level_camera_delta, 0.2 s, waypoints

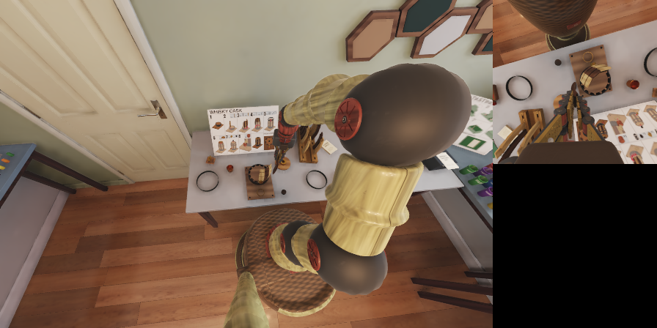R 161 700 439, 1 100 0, -99 1 13, 6. Base. Camera 945, 0 87 50, 100 0 0

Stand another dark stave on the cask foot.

R485501498501500500494 B500500500
